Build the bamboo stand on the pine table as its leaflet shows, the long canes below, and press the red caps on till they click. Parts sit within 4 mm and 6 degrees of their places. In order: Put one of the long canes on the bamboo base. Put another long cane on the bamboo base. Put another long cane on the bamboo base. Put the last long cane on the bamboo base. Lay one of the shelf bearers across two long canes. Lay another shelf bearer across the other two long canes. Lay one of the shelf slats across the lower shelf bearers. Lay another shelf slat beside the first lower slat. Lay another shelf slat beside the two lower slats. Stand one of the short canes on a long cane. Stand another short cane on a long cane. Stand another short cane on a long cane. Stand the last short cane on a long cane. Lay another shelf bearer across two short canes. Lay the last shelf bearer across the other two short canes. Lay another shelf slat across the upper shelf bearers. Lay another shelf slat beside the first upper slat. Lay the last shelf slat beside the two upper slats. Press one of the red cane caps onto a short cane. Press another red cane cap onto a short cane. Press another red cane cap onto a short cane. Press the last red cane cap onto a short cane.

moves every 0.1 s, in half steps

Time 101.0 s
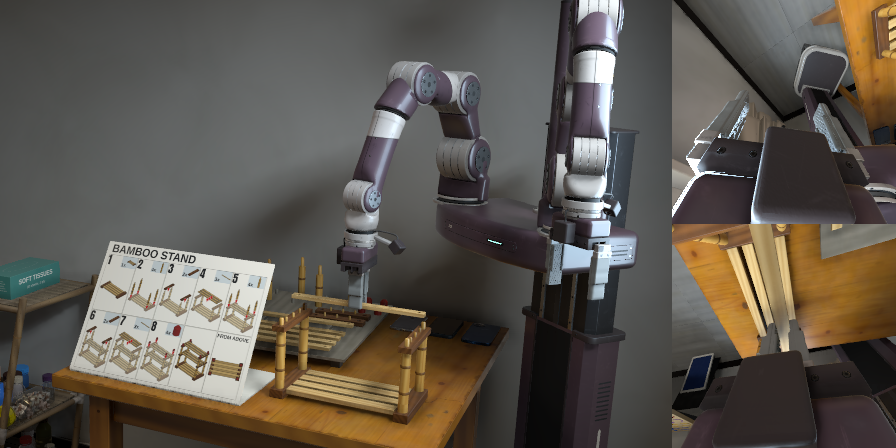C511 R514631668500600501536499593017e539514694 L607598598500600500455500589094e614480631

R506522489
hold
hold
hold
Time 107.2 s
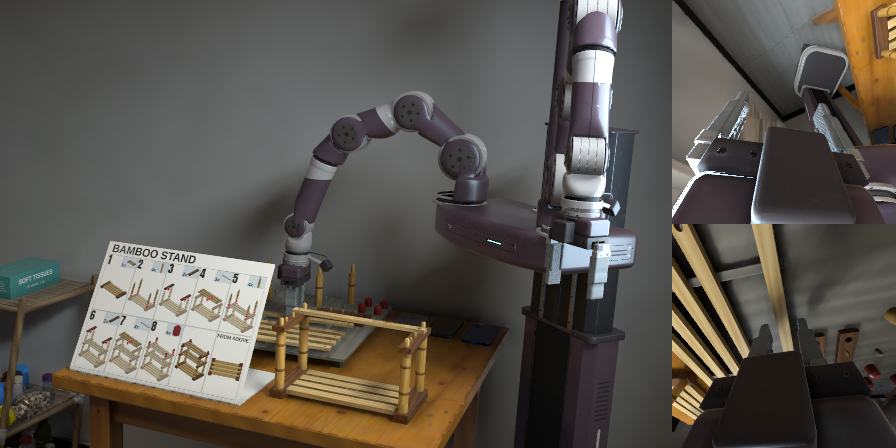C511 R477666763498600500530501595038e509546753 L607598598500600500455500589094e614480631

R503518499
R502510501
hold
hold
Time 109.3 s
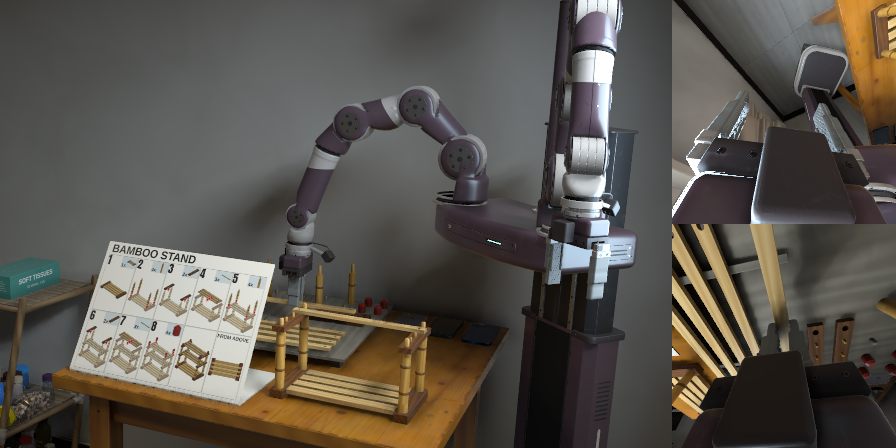C511 R478659761497600501530501595017e511538750 L607598598500600500455500589094e614480631

R526452424
R531454411
R531452407
R530452409
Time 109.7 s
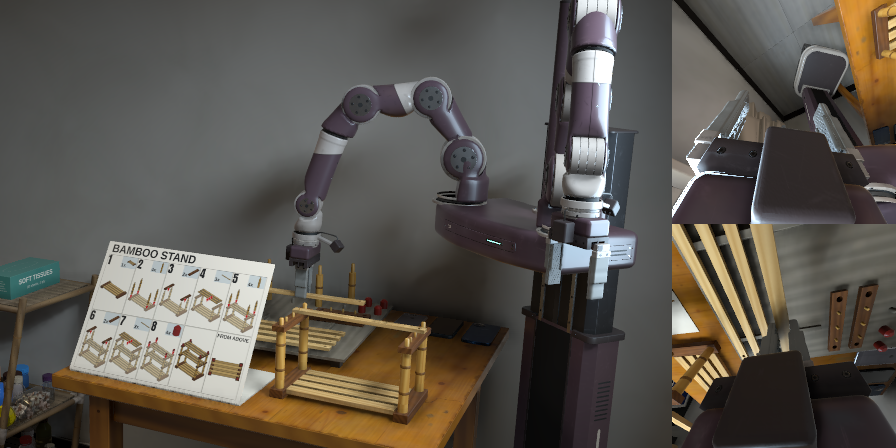C511 R483647742496600501530500595017e515526738 L607598598500600500455501589094e614480631

R533454408499500497500
R533456408
R533458406
R531462405
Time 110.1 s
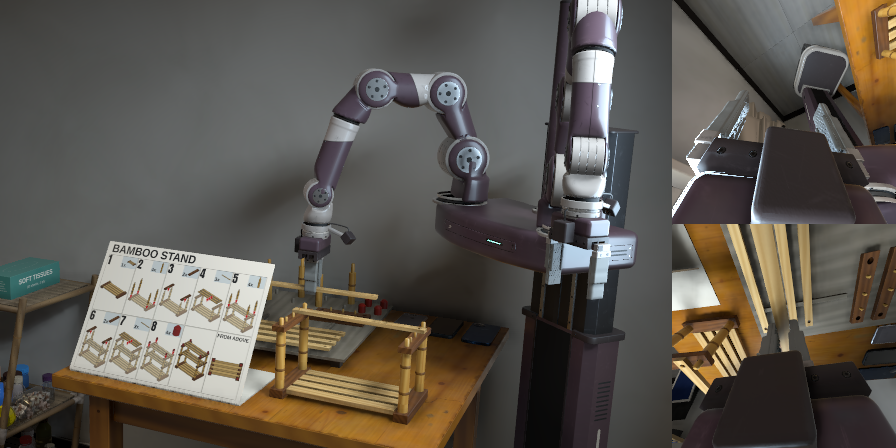C511 R490638722497600501530500595017e521517725 L607598598500600500455501589094e614480631

R532466403499502497500
R533472401
R532478399496502499500
R534484399497502497500
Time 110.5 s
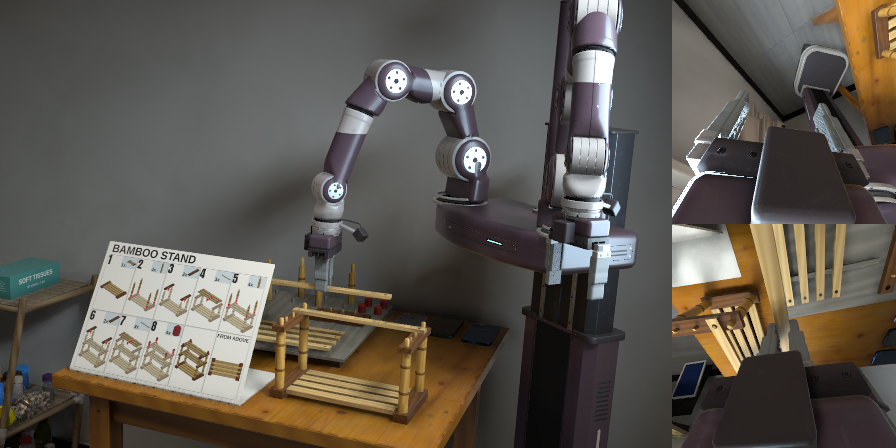C511 R495632703497600501531499595017e527513713 L607598598500600500455500589094e614480631

R534488399
R534496399499502497500
R532502397498504499500
R532508397496504499500
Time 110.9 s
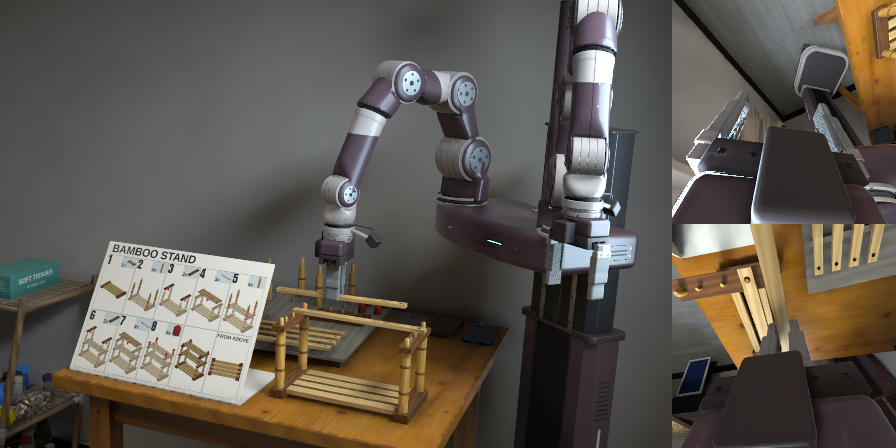C511 R502631679498600501533499594017e532514700 L607598598500600500455500589094e614480631

R532512403497502497500
R527510418497502497500
R520508441
R512504468
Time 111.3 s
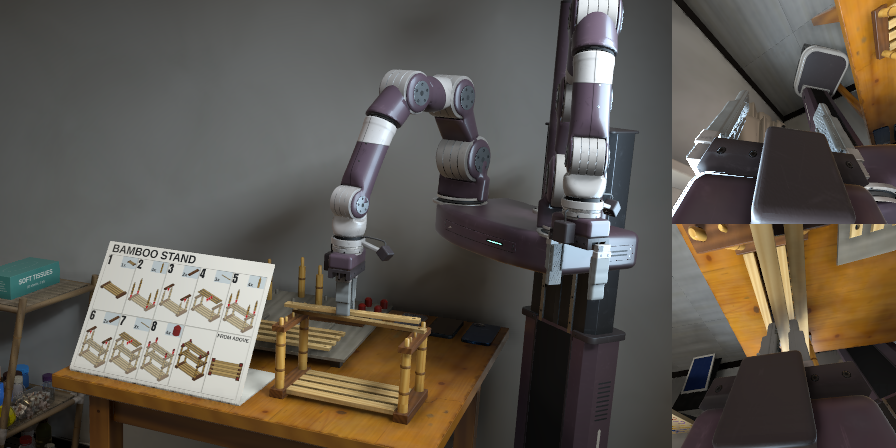C511 R508633661500600501535499594017e535518690 L607598598500600500455500589094e614480631

R505500491498502499500
hold
hold
hold
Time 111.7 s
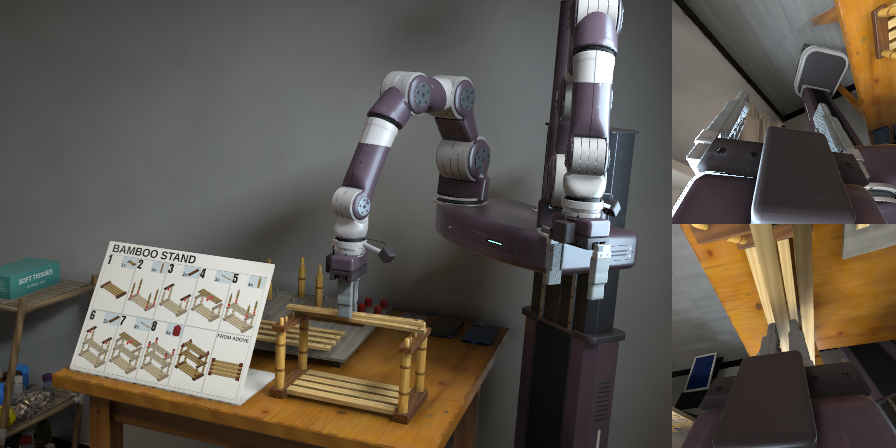C511 R508633660500600500536500593017e535519689 L607598598500600500455500589094e614480631

hold
R499500502
R499500504
hold
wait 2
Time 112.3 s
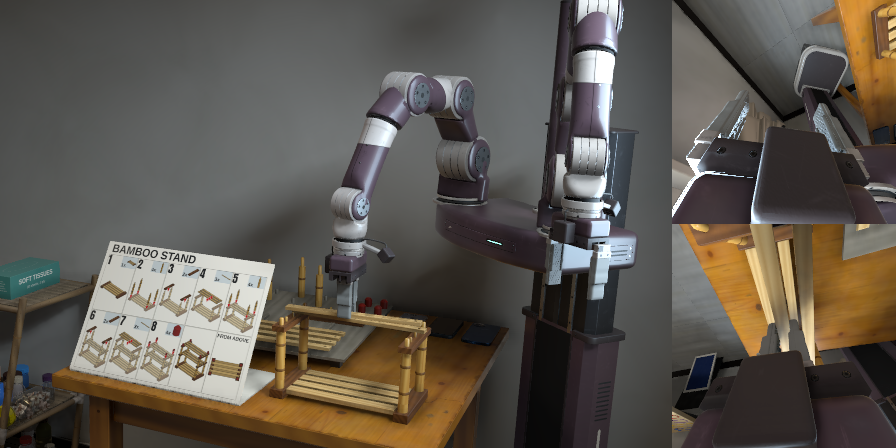C511 R508633660500600500535500593017e535519689 L607598598500600500455500589094e614480631

R503502503500500504500
R503504503500500506500
R503504503500500504500
R503506503
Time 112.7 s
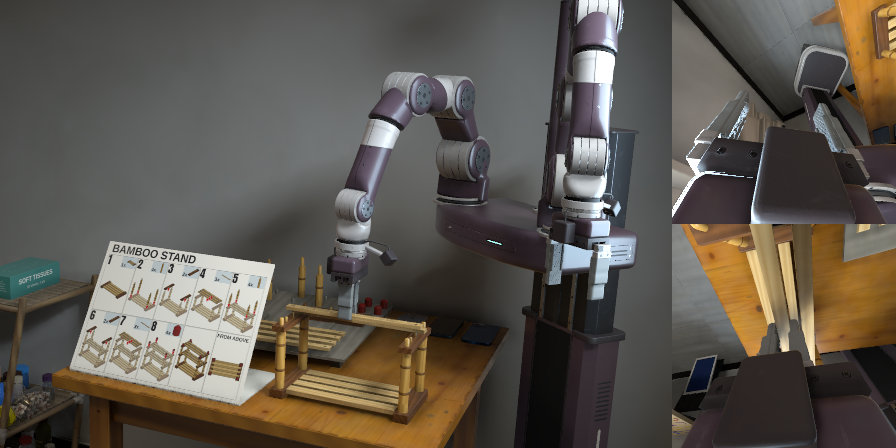C511 R508634660497600500535501594017e536519689 L607598598500600500455500589094e614480631

R500508504499500502500
R499508504
R499508502
R502510501
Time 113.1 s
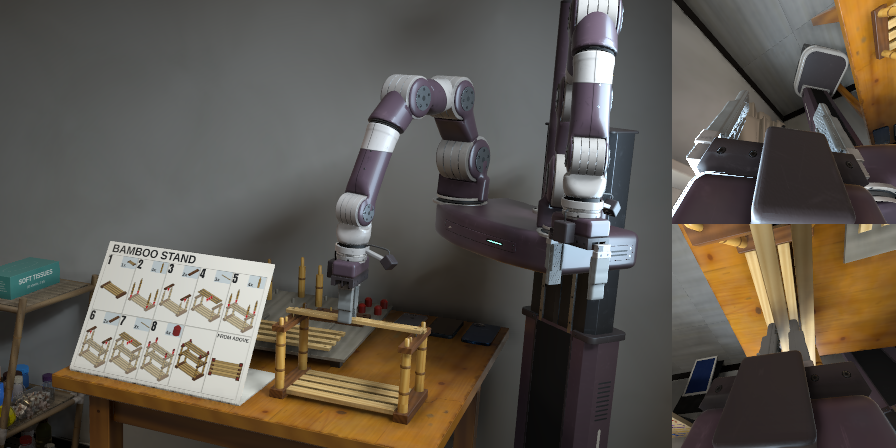C511 R508636660497600500535501594017e536521688 L607598598500600500455500589094e614480631

R501512503
R501510503
R501506503
hold
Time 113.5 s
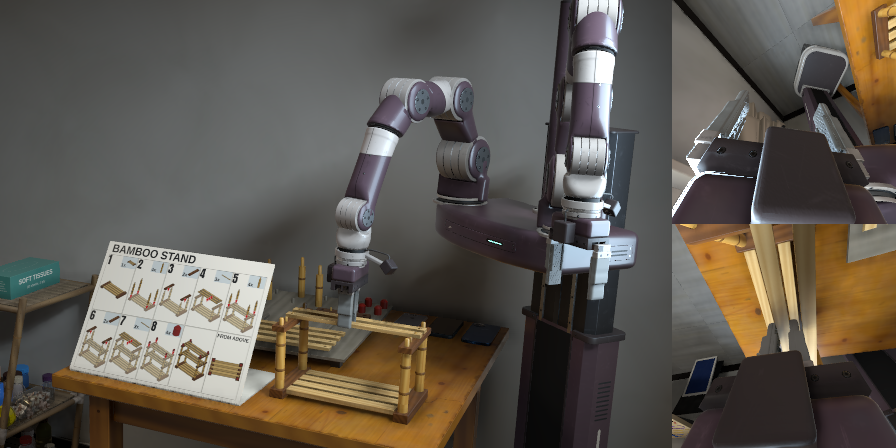C511 R508639660497600500535501594017e535522687 L607598598500600500455500589094e614480631

hold
R501500503500500500510
R501500503500500500506
hold
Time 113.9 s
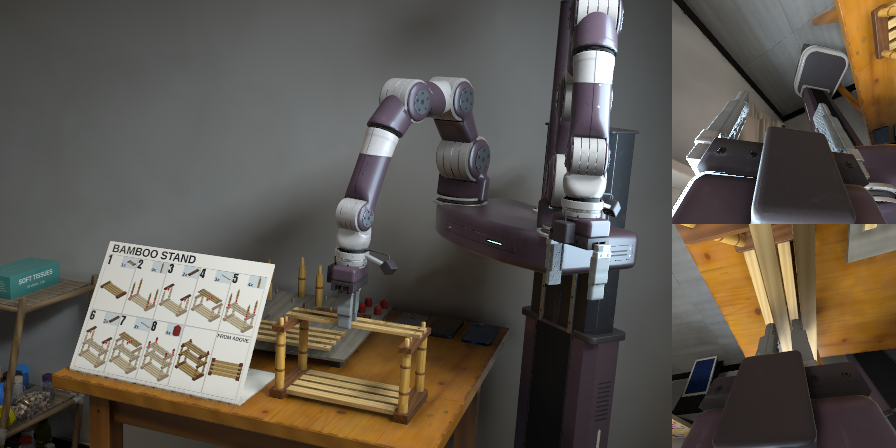C511 R508639660497600500535501594023e535522687 L607598598500600500455500589094e614480631

hold
R501484503
R501460503
R496450511500500500504
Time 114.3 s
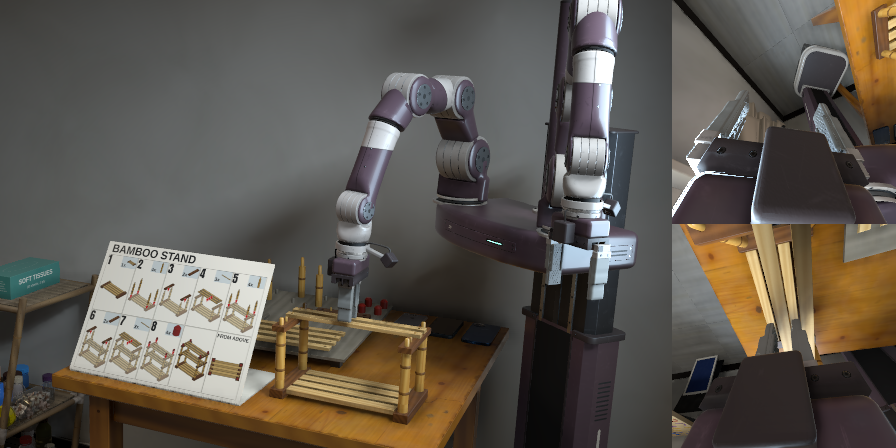C511 R508634660497600500535501594023e536520689 L607598598500600500455500589094e614480631

R488456526
R475470548501498498500e494480538 Le501500498
R459484574499496497500
R448494592499496497500
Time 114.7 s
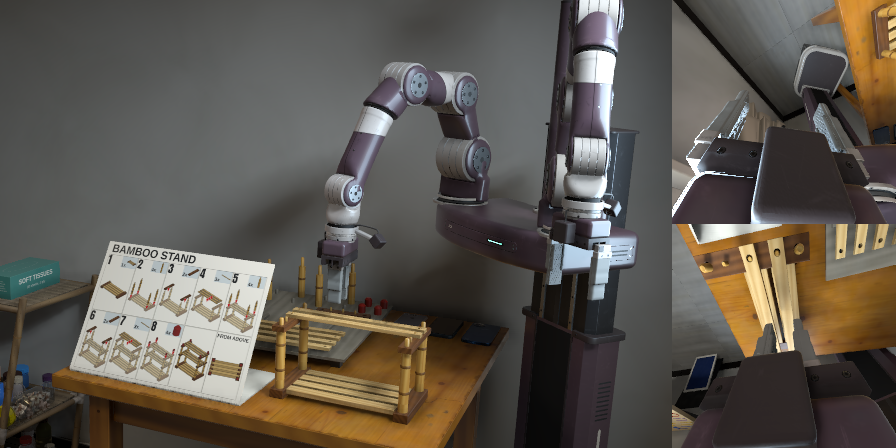C511 R502628672498600499534502594027e535514697 L607598598500600500455500589094e614479631

R446498597501496498500
R443508596500496500500
R442522591500496500500
R440538586
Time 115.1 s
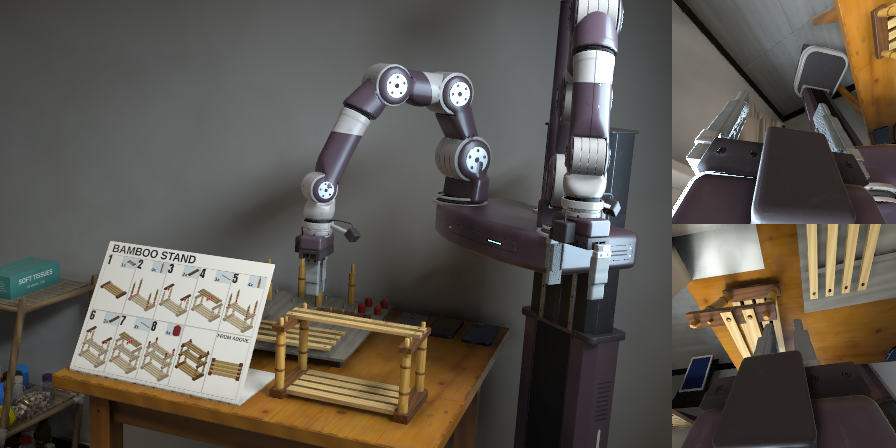C511 R489631692499600498531502595027e526515708 L607598598500600500455500589094e614479631

R441550578500498500500
R441560572
R442568568
R444574562
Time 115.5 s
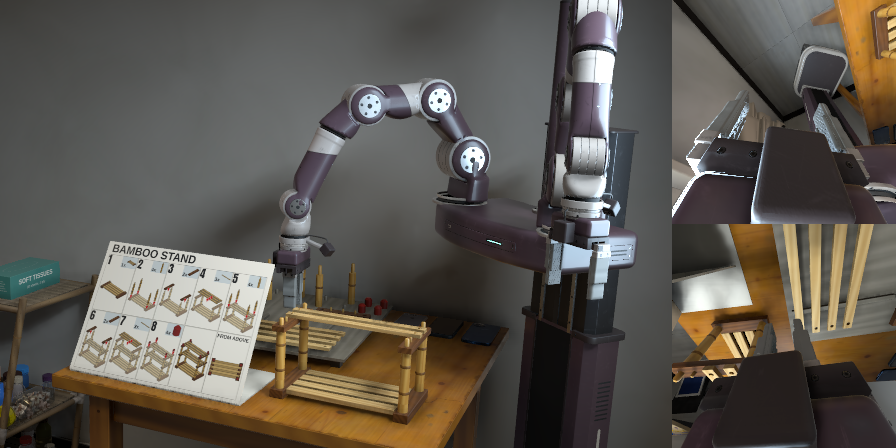C511 R477645708500600498530502595027e514527716 L607598598500600500455500589094e614479631

R445578556
R452572548
R462560539
R473538526
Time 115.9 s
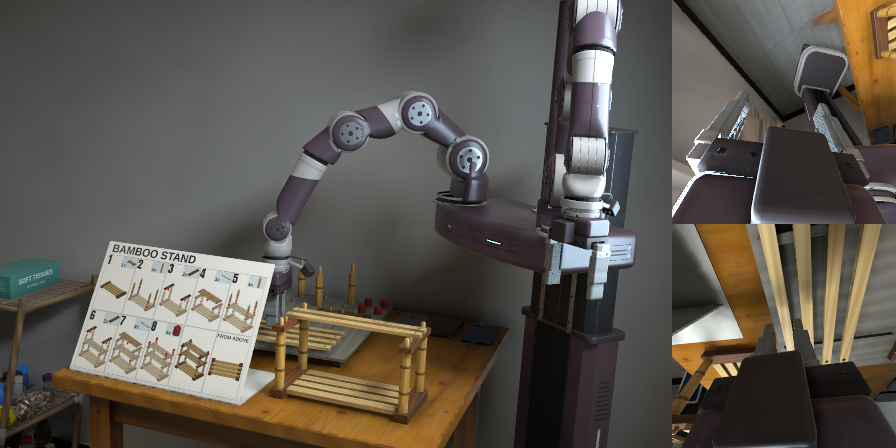C511 R467659717500600498530502595027e506543723 L606598598500600500455500589094e614479631

R489516513
hold
hold
hold
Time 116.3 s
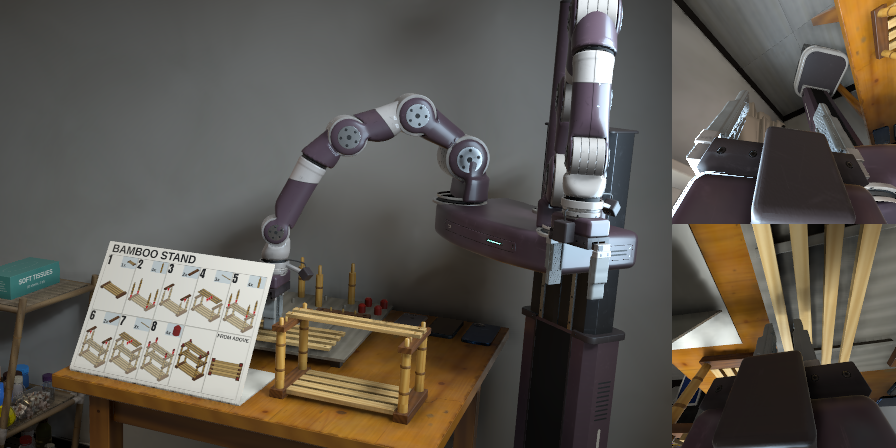C511 R466660718499600498530502595027e505545723 L607598598500600500455500589094e614479631

R500500500500500500500
hold
R501506498499500502500
R500510496499500504500
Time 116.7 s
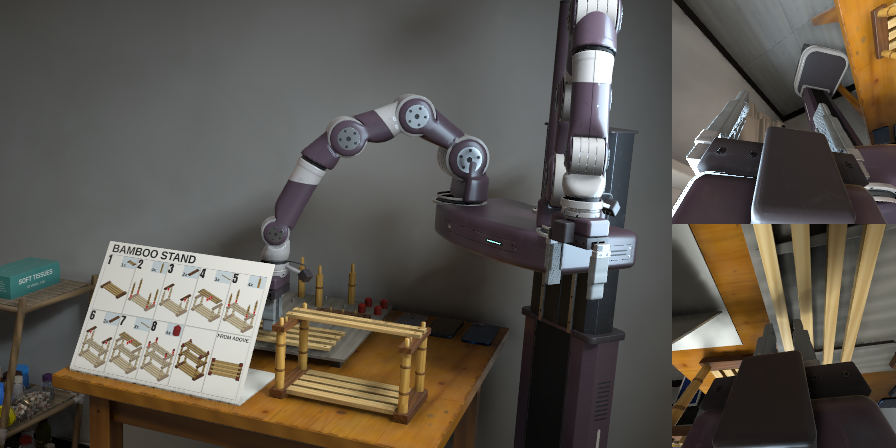C511 R466662718499600498530502595027e505546723 L607598598500600500455500589094e614479631

R501514496
R501518498
R502524501
R501526503
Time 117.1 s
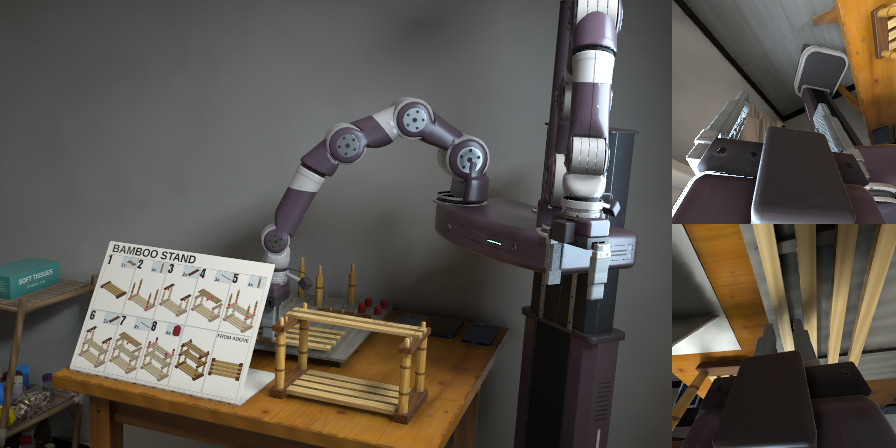C511 R466666717498600498530502595027e505550723 L607598598500600500455500589094e614479631

R501520503
R502510501
hold
hold
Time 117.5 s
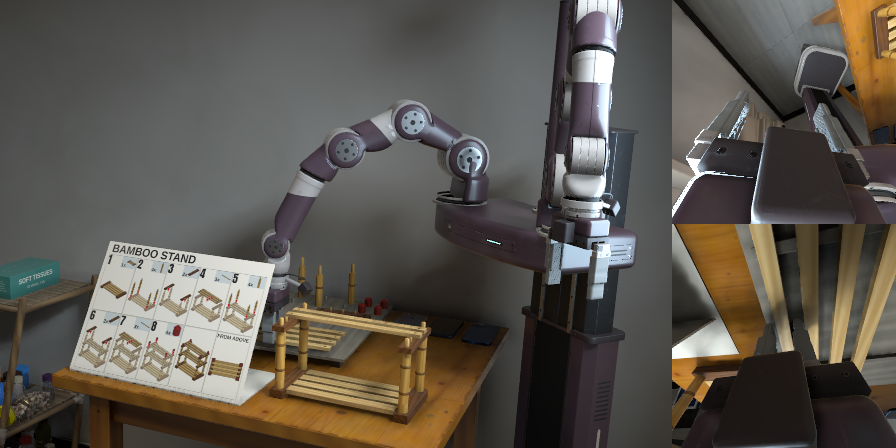C511 R466669717498600498530503595027e504553723 L607598598500600500455500589094e614479631

R500498500501500503473
hold
R502498501500500500500
hold
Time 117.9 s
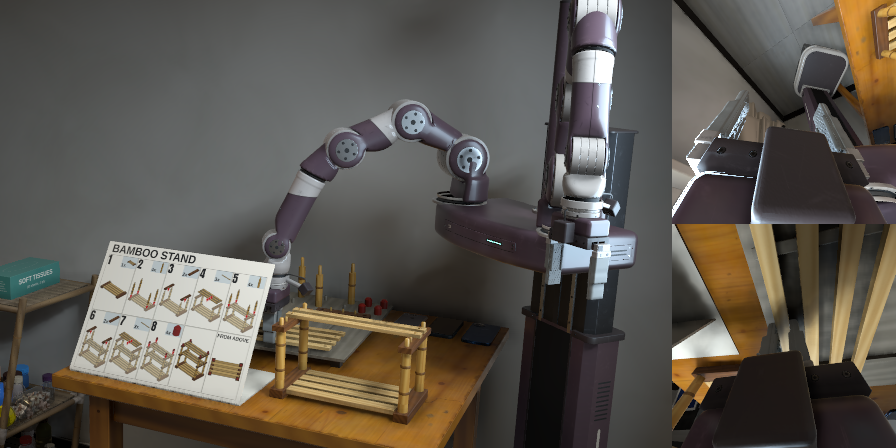C511 R466669717497600498530502595017e505553723 L607598598500600500455500589094e614479631

hold
hold
R502474501
R503448499
R510436495
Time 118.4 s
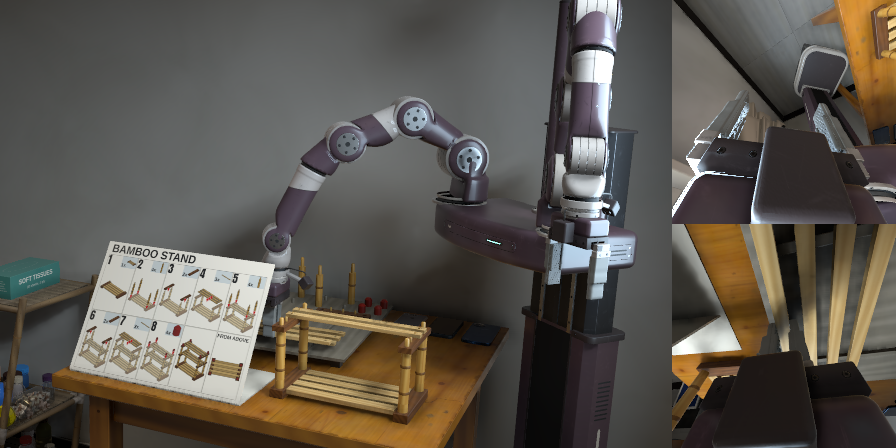C511 R466663717497600498530503595017e505548723 L606598598500600500455500589094e614479631

R522434487
R540432472501502498500
R560430460
R568430455
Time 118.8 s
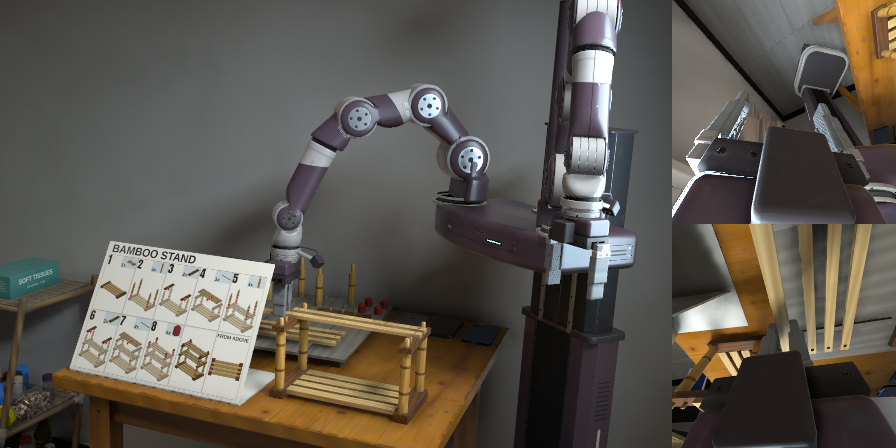C511 R472651713497600499531502595017e511532719 L607598598500600500455500589094e614479631

R569432453500502496500
R567438446
R566446437501502496500
R562458427
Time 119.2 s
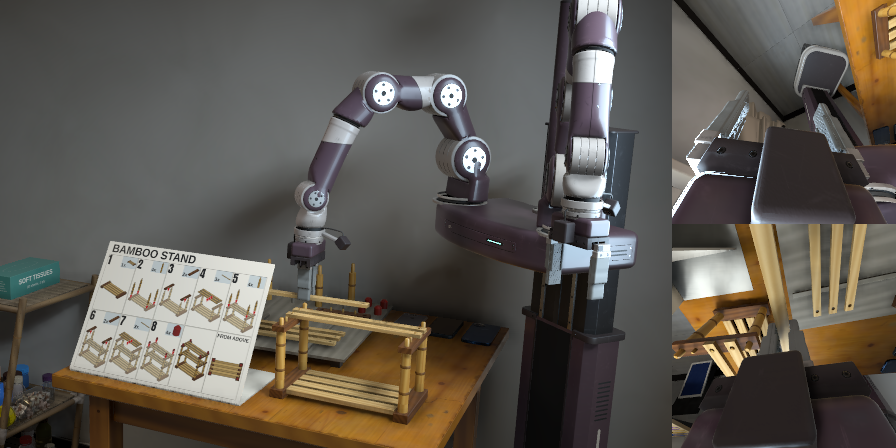C511 R487636700498600499532501595017e522518712 L607598598500600500455500589094e614479631

R559466417499502497500
R553478411499502497500
R549488405499502497500
R543498403499502497500
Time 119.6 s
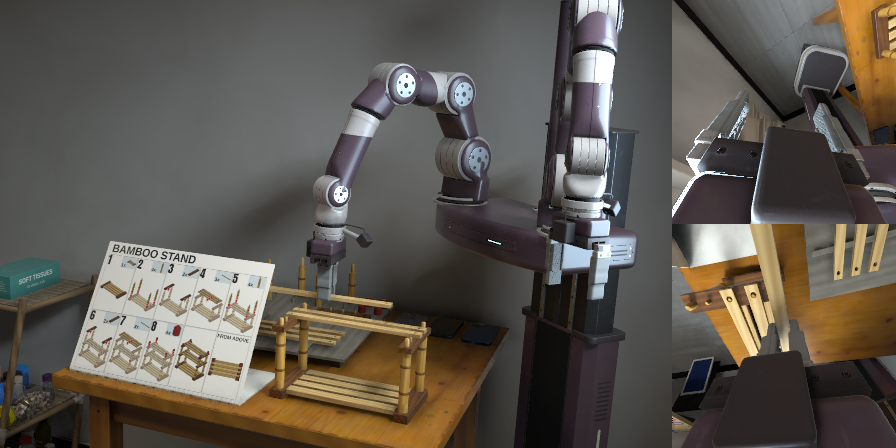C511 R498631680498600500534501594017e530515701 L607598598500600500455500589094e614479631

R539504401499502497500
R535508402499502497500
R532512403498502499500
R528510419498502499500
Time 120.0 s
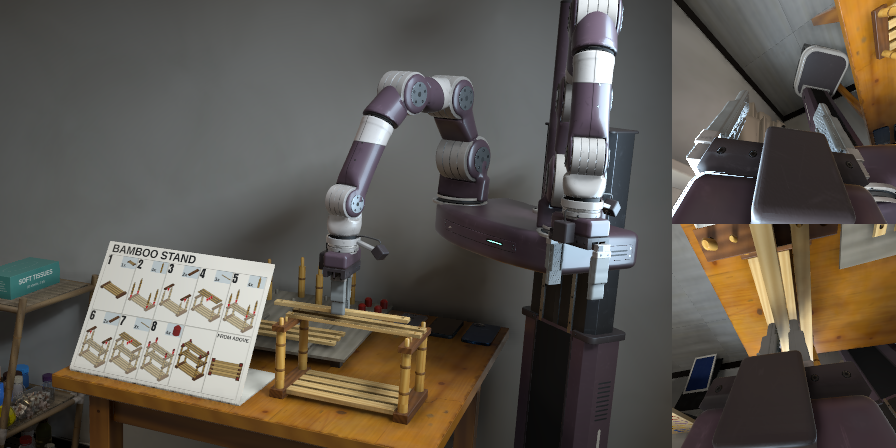C511 R505632662500600500535500594017e534519689 L607598598500600500455500589094e614479631

R522508442
R512504468
hold
hold
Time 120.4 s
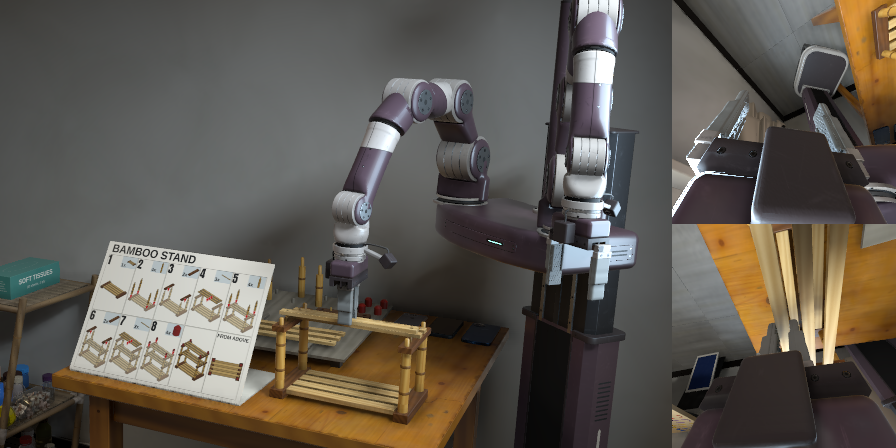C511 R508634650500600500536500593017e536522684 L607598598500600500455500589094e614479631

hold
R501498503
hold
R501500503499500502500
R500504504
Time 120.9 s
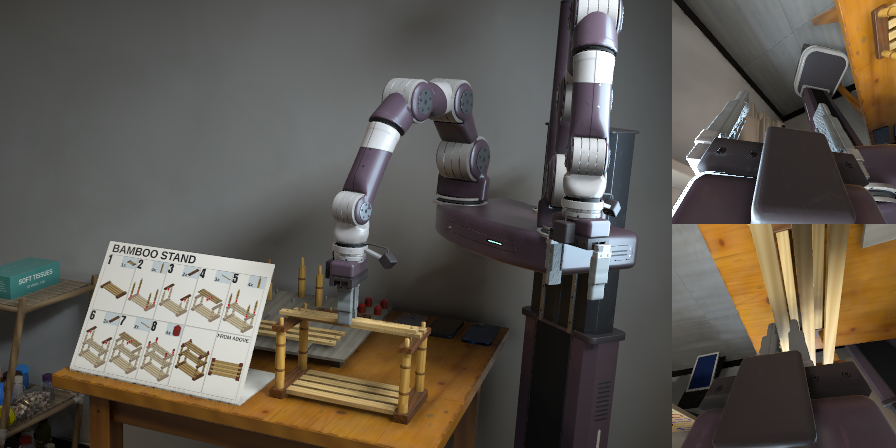C511 R508634651499600500536501593017e536522684 L607598598500600500455500589094e614479631

R500504506501500503500
R500504504
R501506503499500502500
R501506503
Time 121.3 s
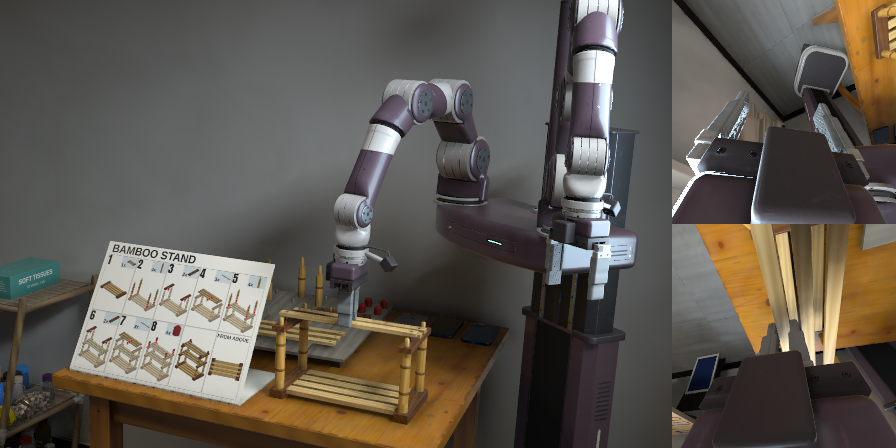C511 R508635651498600500536501593017e536523684 L607598598500600500455500589094e614479631

R501508503
R501510503
R501510503
R501510503
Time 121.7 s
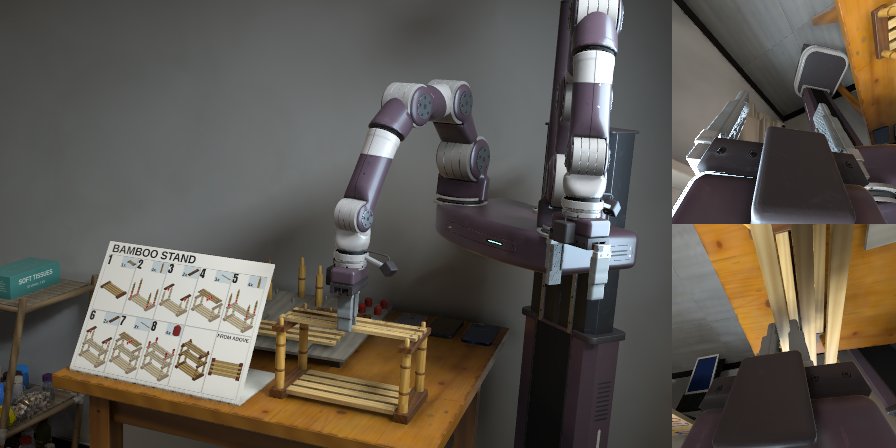C511 R508638651498600500536501593017e536525683 L607598598500600500455500589094e614479631

R501506503
hold
hold
R501502503500500500510
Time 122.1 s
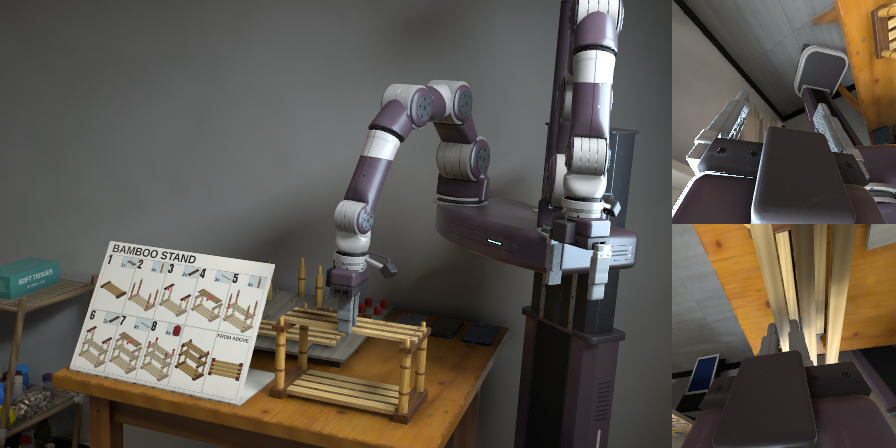C511 R508638651498600500536501593017e536525683 L607598598500600500455500589094e614479631

R501502503500500500506
hold
R499498502
R499484502
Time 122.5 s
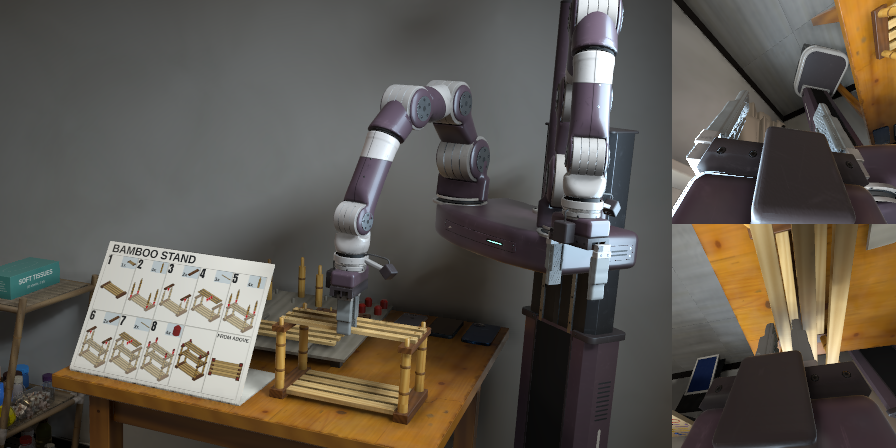C511 R508639651498600500536501593023e536526683 L607598598500600500455500589094e614479631

R501460503
R500450511500502500517
R499458525500504500500
R494474549502506501500
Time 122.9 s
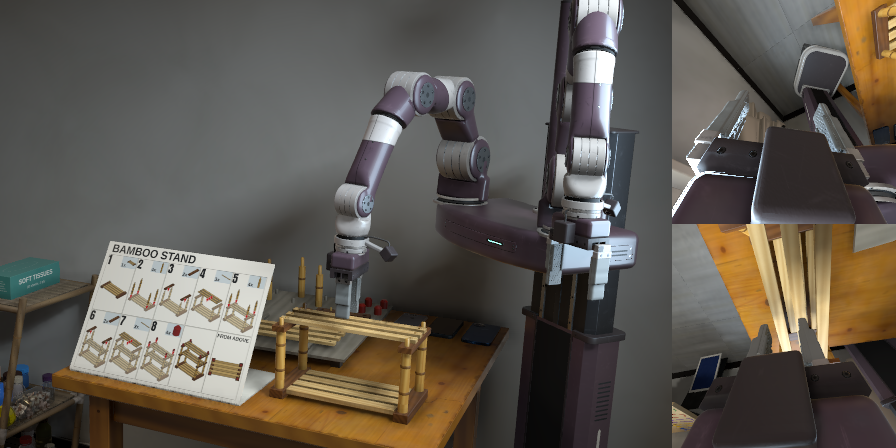C511 R508630654497600499537501593040e537519687 L607598598500600500455500589094e614479631

R491492580503510503500
R488502600503514503500e496482552 Le498500499
R487504608503516503500
R488504611504516501500
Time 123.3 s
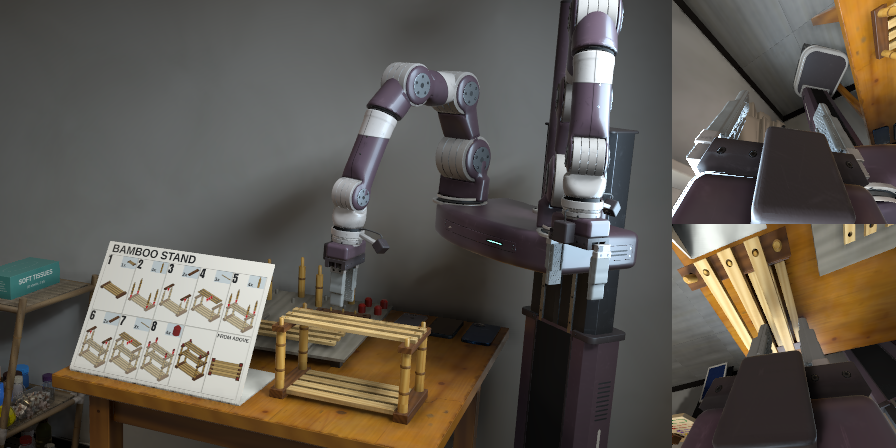C511 R506630672496600501545501589040e536514697 L607598598500600500455500589094e613479630

R488504613506514502500
R488504611505514504500
R487504608505516504500
R486504610505516504500
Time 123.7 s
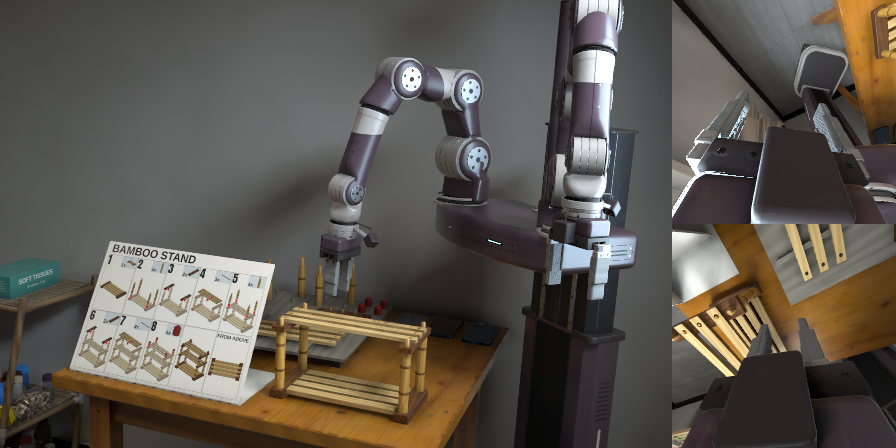C511 R503631696494600504555500583040e533511709 L607598598500600500455500589094e613479630

R486504610505516504500
R486502610505516504500
R489504609506514502500
R487504608506514502500
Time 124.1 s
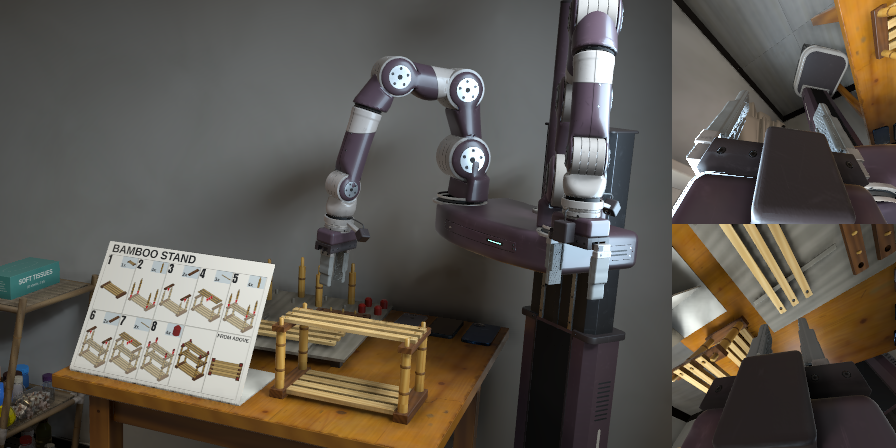C511 R500632719493600506564500577040e531511722 L607598598500600500455500589094e614479631

R486504610505516504500
R486502610505516504500
R486502610505514504500
R486502610506514502500
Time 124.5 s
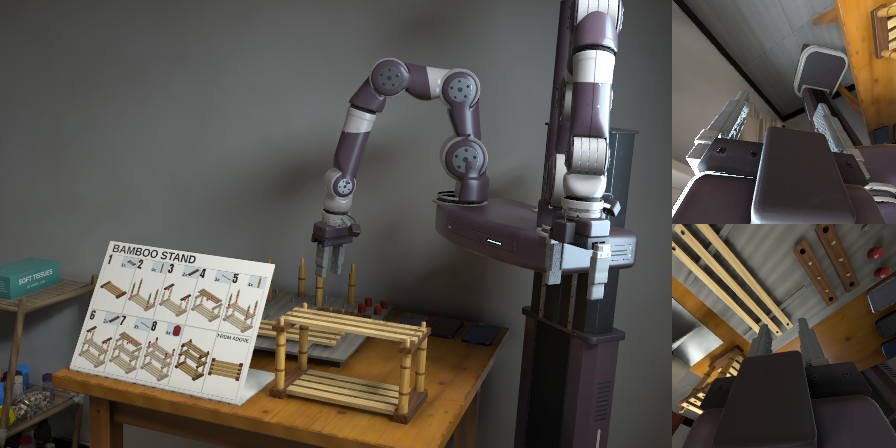C511 R497633746491599509573500568040e529512735 L607598598500600500455500589094e614479631

R486502610507516503500
R485502608507516505500
R484502610505516504500
R486502610505516504500
